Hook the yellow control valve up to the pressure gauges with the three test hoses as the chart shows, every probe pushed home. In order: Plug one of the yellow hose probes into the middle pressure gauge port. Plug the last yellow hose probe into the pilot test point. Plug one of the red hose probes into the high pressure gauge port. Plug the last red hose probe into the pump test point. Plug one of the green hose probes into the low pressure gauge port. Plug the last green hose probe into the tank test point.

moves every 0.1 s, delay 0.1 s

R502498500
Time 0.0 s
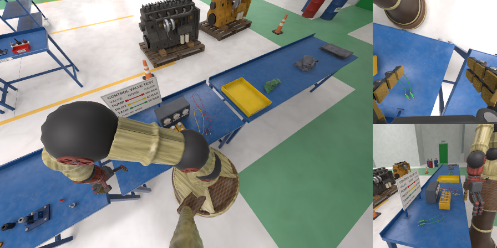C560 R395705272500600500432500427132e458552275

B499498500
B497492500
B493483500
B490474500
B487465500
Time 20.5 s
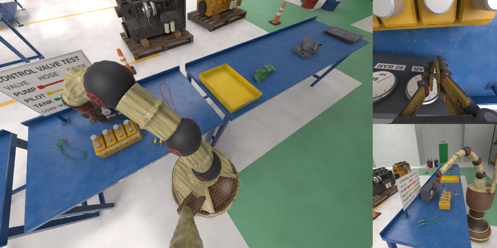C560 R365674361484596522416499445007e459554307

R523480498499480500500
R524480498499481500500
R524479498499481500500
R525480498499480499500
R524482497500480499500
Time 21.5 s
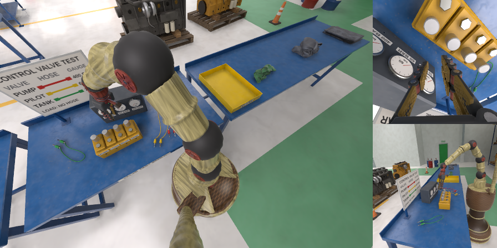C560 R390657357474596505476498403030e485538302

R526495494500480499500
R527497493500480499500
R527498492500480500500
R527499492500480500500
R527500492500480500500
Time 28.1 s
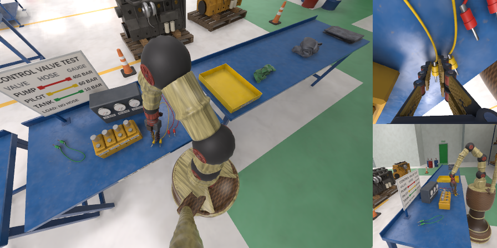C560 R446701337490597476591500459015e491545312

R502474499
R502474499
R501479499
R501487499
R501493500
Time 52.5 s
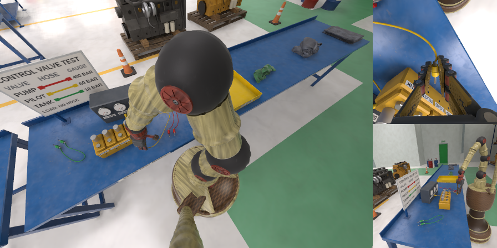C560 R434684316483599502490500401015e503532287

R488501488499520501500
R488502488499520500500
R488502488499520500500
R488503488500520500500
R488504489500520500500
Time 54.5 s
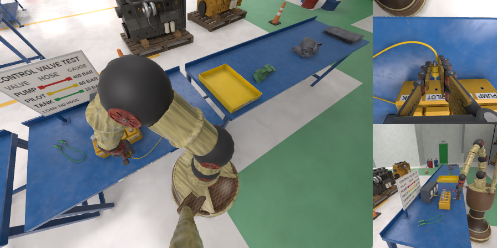C560 R413691308490599514416499446015e481539286

R499498502500500499500
R497498504
R494499507500501499500
R494499509
R496498508
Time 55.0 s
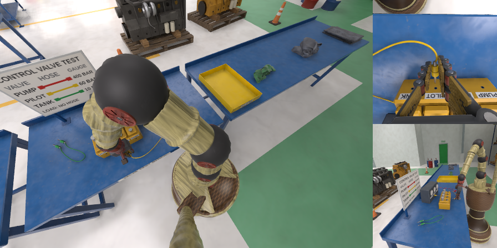C560 R411691310492599513416500446015e479540287

R498498505
hold
hold
hold
R500499502
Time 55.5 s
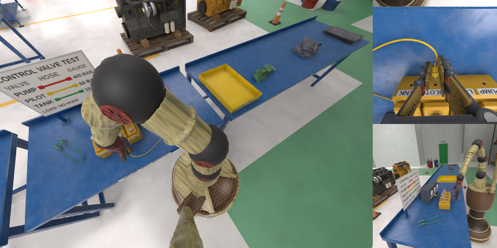C560 R410691312492599514416500446015e478540288

R499499504500500501500
R498500505
R499501505
R498500506
R497498508
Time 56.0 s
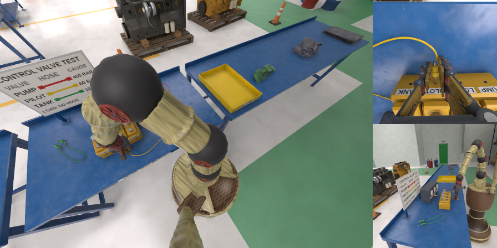C560 R409692314491599514416500446015e477541289

R495497510
R495499511
R495499511
R495499511
R494498511
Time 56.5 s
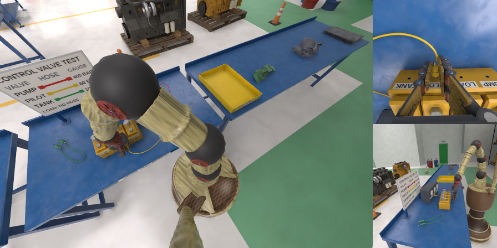C560 R406692319491599513416500446015e475542292

R493498512
R495498511501500501500
R496498508
R496498508
R496498507
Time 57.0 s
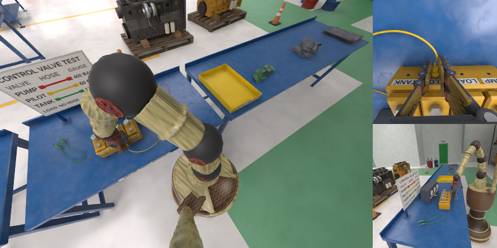C560 R405692321492599512416500445015e473542294

R498498504
R500498502
R500498501
hold
hold
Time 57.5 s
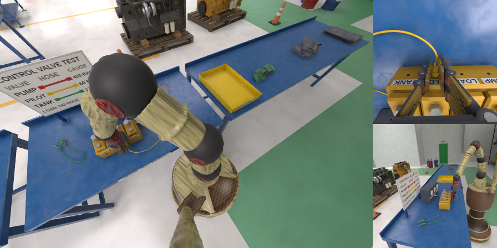C560 R405692320491599513416500445015e474542293

R500498502501501501515
hold
hold
hold
hold
hold
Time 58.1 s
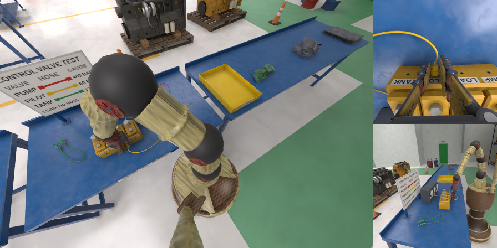C560 R405692320491599513416500446022e474542292

hold
hold
R502496499
R503493498
R504487496
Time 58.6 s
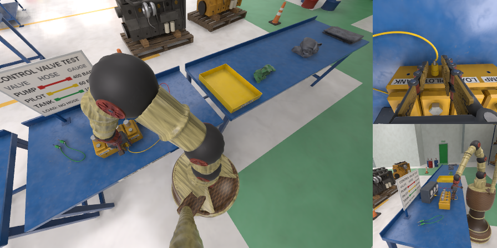C560 R405691320491599514416500446030e475542292

R507479494500499500500
R510475495500495500500
R514476499500488500500
R518482504500483500500
R518487507500481500500
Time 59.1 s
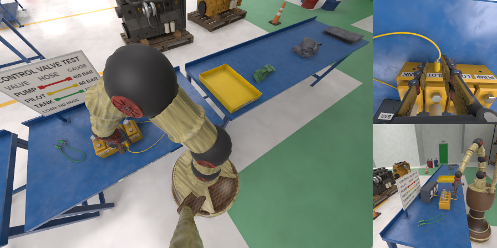C560 R410682318489599513422500437030e484537289

R518491508500480500500
R517492508501480501500
R517493509501480501500
R518493509500480500500
R518494509500480500500
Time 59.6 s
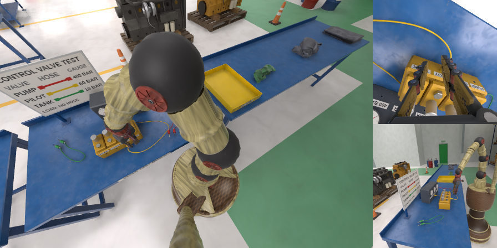C560 R418678322484598509449500414030e494533289

R518495508500480501500
R518496508501480501500
R517497508501480501500
R517498509500480500500
R517499509500480500500
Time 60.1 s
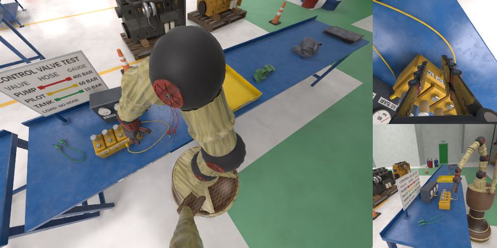C560 R426677326480598503483500402030e501532289

R517499509500480500500
R517500509500480501500
R517499509500480501500
R517499509500480501500
R517499509500480501500
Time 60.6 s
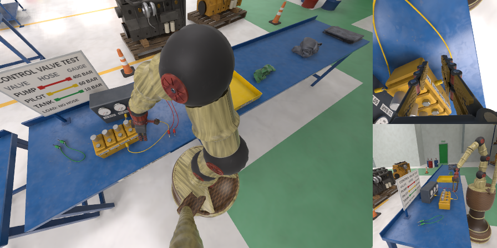C560 R435677331479598495522499402030e505532291

R517500509500480500500
R517500509500480500500
R517499509500480500500
R517499509500480501500
R517499509500480501500
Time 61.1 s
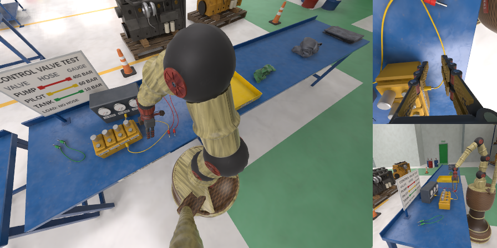C560 R443677336481598488552499414030e506533293

R517499509500480500500
R517499509500480500500
R516499508500480500500
R516499509500480500500
R516499508500480500500
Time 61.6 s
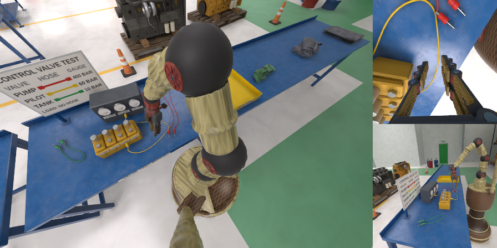C560 R451677340486597482579500438030e506534296

R516500508499480500500
R516501508499480500500
R516501509499480500500
R516501508500480500500
R516500508500480501500
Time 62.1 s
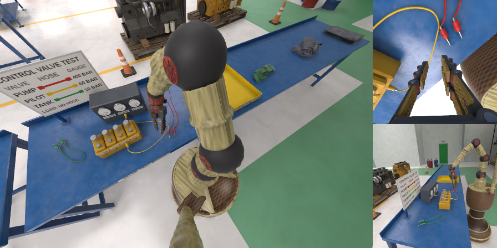C560 R459678345494597476596500473030e505536302

R516500508499480500500
R516500508499480500500
R515502508500481500500
R515506507500482500500
R512509505500486499500
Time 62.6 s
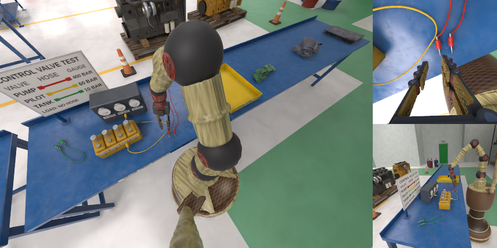C560 R466679348501597474600500505030e504537305

R508511503500491499500
R504510502500495500500
R502507500
R501503499
R501500499
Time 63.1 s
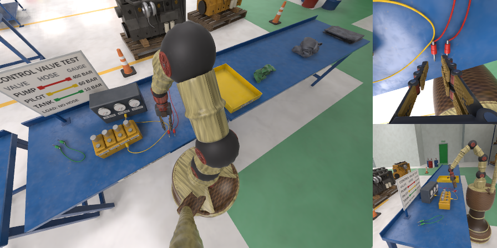C560 R469685350505596474599500517030e502539309

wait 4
R500499499
hold
hold
Re497496505
hold
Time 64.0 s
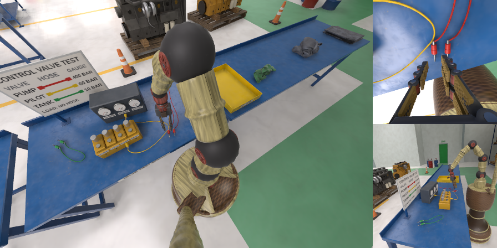C560 R469685350505596474599500517030e502539309

hold
R501502499500500499500
R501507498501499498500
R500516497501499496500
R500522496501499496500
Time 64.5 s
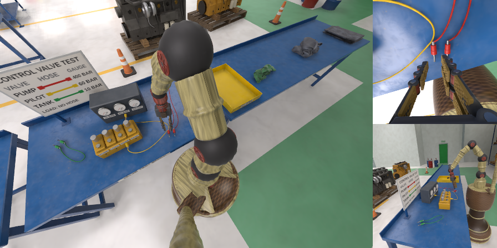C560 R469687350507597475598498518030e499540312

R500525497500499497500
R501523498500500498500
R502519498501500499500
R502514498
R501509499501500500500
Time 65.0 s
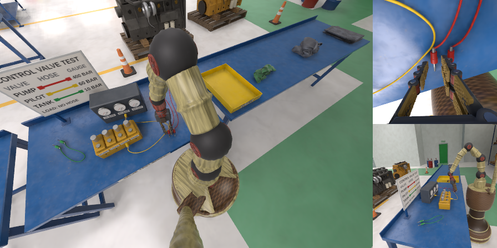C560 R469699348512596475598493518030e494545318

R501505500500501500500
R500502504500508500500
R500500507500515500500
R500501510501519500500
R500501511501519500500
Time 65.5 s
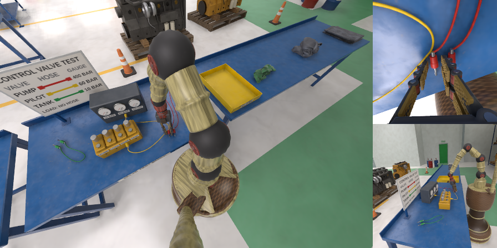C560 R469701350509596473600492505030e493547322

R499501512501519501500
R500502511501519501470
R500502508501512500500
R501502505501505500500
hold
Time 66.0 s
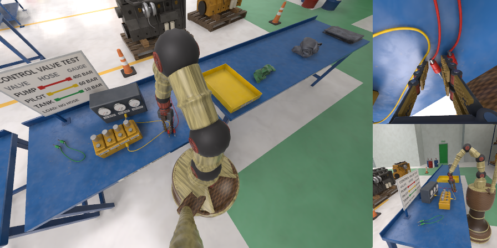C560 R468701354501596472597492477030e495547324

hold
hold
hold
hold
hold
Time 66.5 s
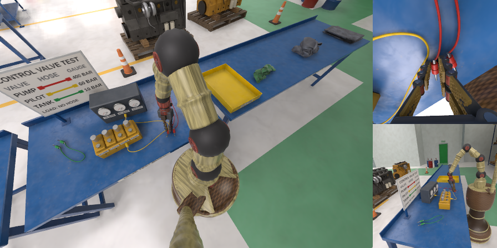C560 R468701354502596472597491476017e495547324

hold
hold
R500498500
R500494499
R500486498
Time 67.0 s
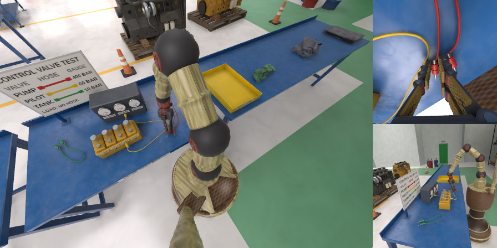C560 R468701355501596473597492476016e496547323

R501479498
R501474498
R501474498
R501479499
R501487499
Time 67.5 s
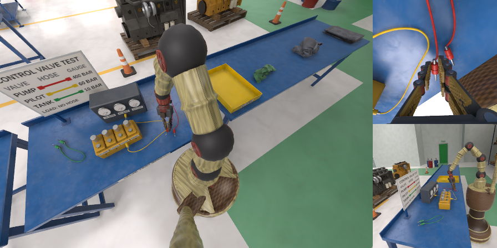C560 R468692354501596473597493476016e499542317

hold
R500497500
hold
hold
R501495499
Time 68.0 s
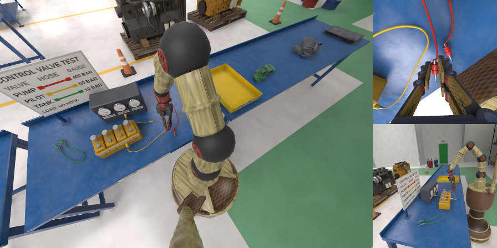C560 R468689354501596473597492476015e500541315

R500492500500502501500
R496489502500507501500
R492488504500513500500
R489490506500517500500
R488494507500519500500
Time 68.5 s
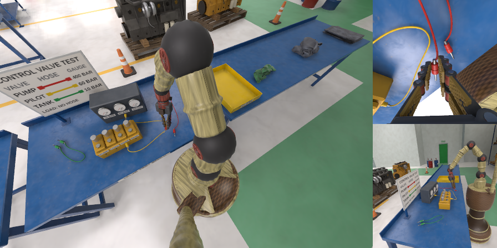C560 R466685355497596473593493464015e501540313

R488496507500520501500
R488496507501520501500
R489497506501520501500
R489497506501520501500
R488498506501520500500
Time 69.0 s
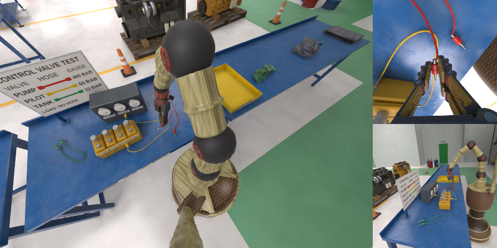C560 R460683359487596476575494434015e502539313

R488498507501520500500
R487499506500520501500
R488498506500520501500
R488499506501520500500
R488499506501520500500
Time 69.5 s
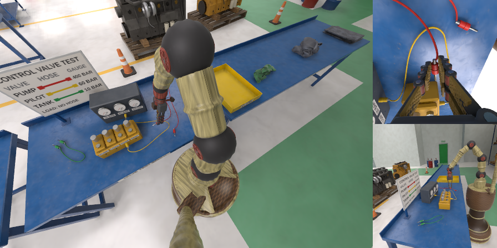C560 R454683362480596482550494414015e502539313

R487499506501520501500
R488499506501519501500
R488499506501519500500
R488498506501520500500
R487498506501520500500
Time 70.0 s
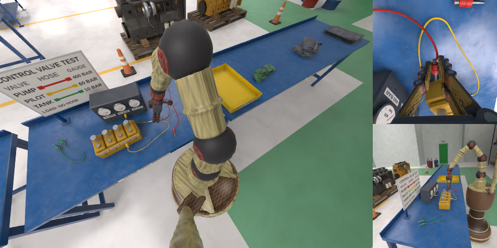C560 R446684366475597492514496401015e500539311

R488498506501520500500
R488499505501520500500
R487499505501520500500
R487498505501519500500
R487498506501519500500
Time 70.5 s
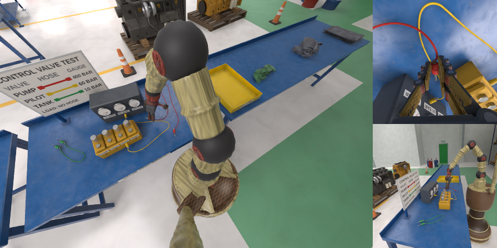C560 R440684369475597502481497402015e498539311

R487498507500520500500
R487499506500520500500
R487499507501520500500
R488500506501520500500
R487500507501520500500
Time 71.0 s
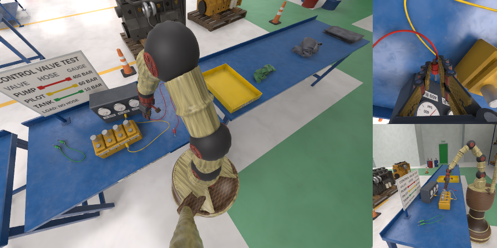C560 R433684373477597511449498414015e494539311

R487501506501520500500
R486500506501520500500
R486501505500520500500
R483501503500520500500
R482501502501520500500
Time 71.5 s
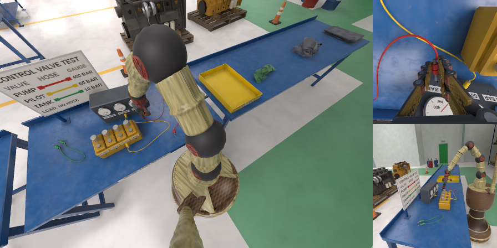C560 R425685376483597519422499437015e487541312

R481503501501519500500
R483506500500517500500
R488510500500511500500
R494511500500506500500
R499509500
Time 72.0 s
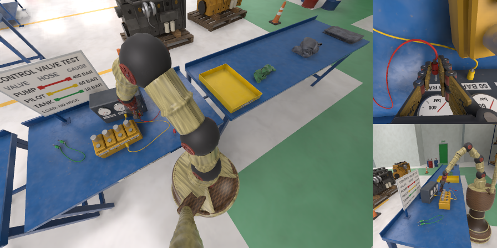C560 R416689377491597523407500464015e478546314

R501504500
hold
hold
hold
R500498502500501500500
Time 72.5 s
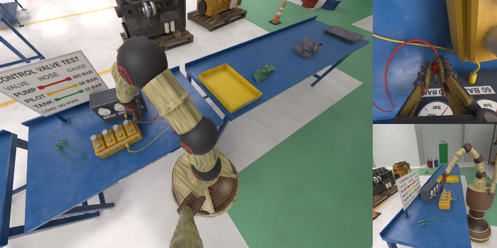C560 R416691377491597524406500465015e477547315

R499498504
R499498505500501499500
R500500506
R499500506
R499500506
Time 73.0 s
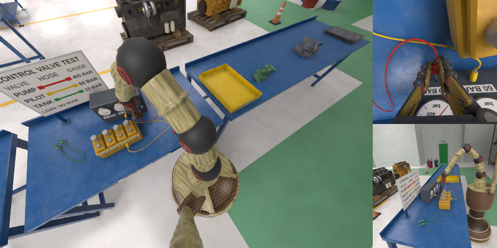C560 R415691378492597523406501466015e476548316

R498499507
R498499508
R497498510
R497498511501500501500
R497498512
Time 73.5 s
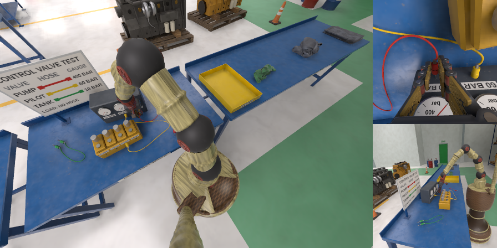C560 R414692382492597523406501467015e474549318

R496498514
R496497514
R495498515
R495498514
R496497511
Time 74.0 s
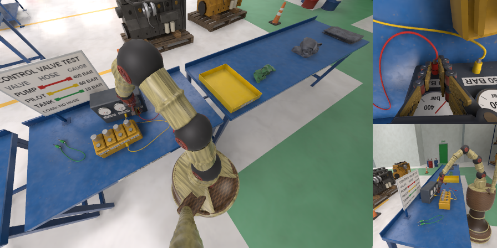C560 R412692388492597523406501466015e473552323

hold
hold
R499497505
R500497502
R500497501
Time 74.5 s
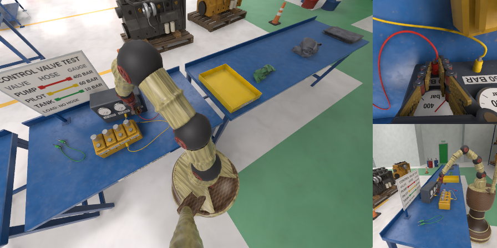C560 R412692388492597523406501466015e472552323

hold
hold
R500497502501501501515
hold
hold
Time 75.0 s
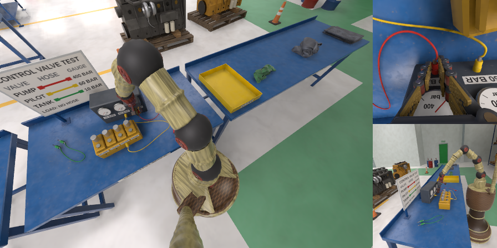C560 R412692387492597523406500466015e473551321

hold
hold
hold
R501495501
R501491499
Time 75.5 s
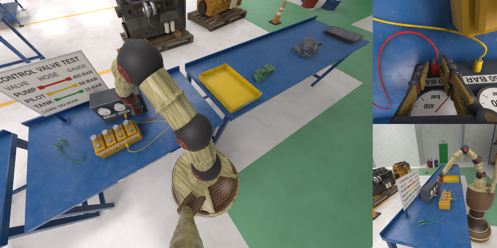C560 R412692387492597523406500466030e473551321

R503483495500499500500
R506475490500497500500
R512474486500492500500
R516477487500484501500
R519483490499478500500
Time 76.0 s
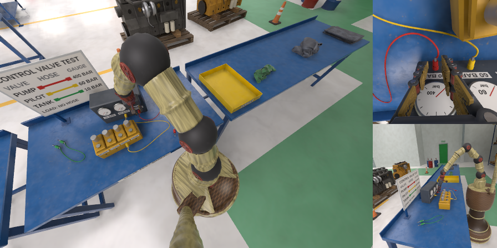C560 R415683382490597523409500459031e479546316

R519488493499476500500
R519491493499476500500
R519492492499476500500
R520493491499475499500
R521494491500475499500
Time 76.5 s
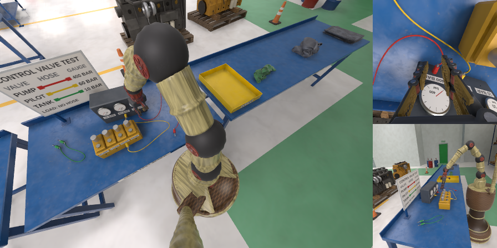C560 R425677378481597515437500422031e491539311

R520495491500476500500
R520496491499476500500
R520497491499475499500
R521499491500475499500
R521500491500476499500
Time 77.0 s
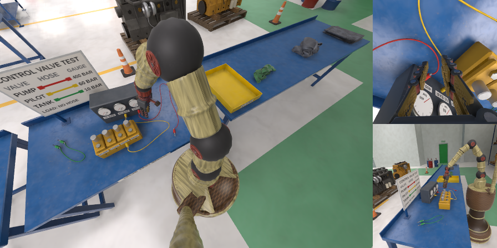C560 R435676373477597506476500403031e497537309

R520499491500476500500
R520498491500476500500
R520499491500476499500
R520500490500476499500
R520499491500475499500
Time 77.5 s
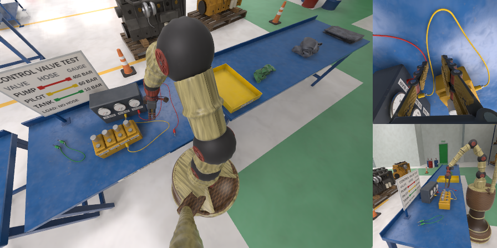C560 R443677369477597497515500401031e500537308

R520499491500475499500
R520499490500476499500
R520500490500476499500
R520499490500476499500
R519499490500476499500
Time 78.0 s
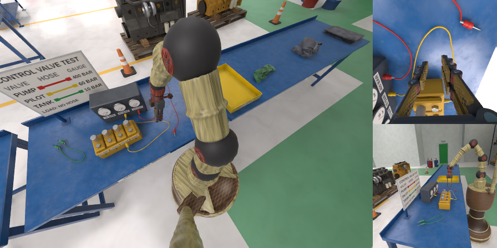C560 R454677364483598487559500419031e504536308

R519499491500476500500
R519499490500476500500
R519500490500476499500
R519501490500476499500
R519501490500476499500
